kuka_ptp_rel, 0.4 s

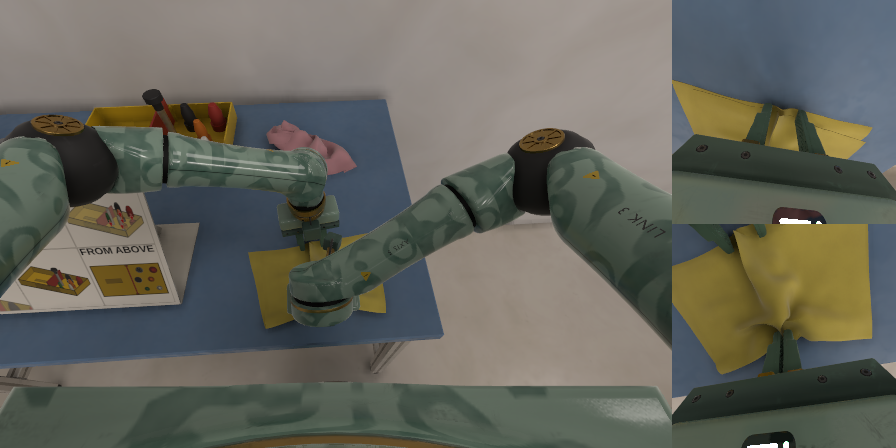R joints 76 3 -119 108 -159 90 90, 302 21 25, 27 1 -96, 6 -100 0, 2. L joints 78 13 -111 80 102 -75 -76, 435 51 14, -5 -1 -100, 21 -98 0, 34. Torso joints 419. Base. Head 0 57. Camera 110 0 593, 54 0 -84, 0 -100 0

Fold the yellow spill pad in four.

R: GRIP(0.0)
L: PTP_REL {A1 0.02, A2 -0.05, A3 -0.03, A4 -0.02, A5 0.00, A6 -0.05, A7 0.13}
L: GRIP(23.8)
